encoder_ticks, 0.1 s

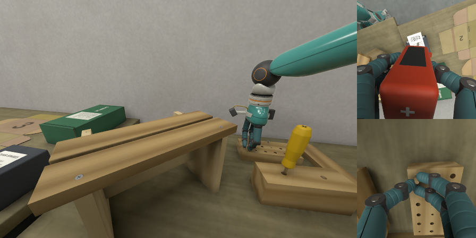R joints 87 46 -94 62 100 -68 44, 578 -247 818, -1 -1 -100, 98 -21 -1, 0, tips 0 -9 145, 12 8 147, -12 2 145. L joints 112 100 -75 92 -66 114 79, 367 447 1203, -4 -4 -100, 55 84 -5, 34, tips 0 24 143, 12 -28 147, -12 -28 146. Torso joints 478. Base. Head 0 22. Camera 201 0 1069, 93 0 -38, 0 -100 0
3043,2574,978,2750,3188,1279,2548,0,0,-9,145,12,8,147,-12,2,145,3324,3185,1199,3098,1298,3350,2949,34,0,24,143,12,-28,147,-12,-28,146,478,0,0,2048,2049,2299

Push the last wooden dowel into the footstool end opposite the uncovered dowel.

3069,2587,961,2769,3207,1273,2552,0,0,-6,144,12,2,145,-12,1,145,3325,3184,1199,3097,1298,3351,2949,20,0,-19,117,12,12,129,-12,12,128,478,0,0,2048,2050,2299
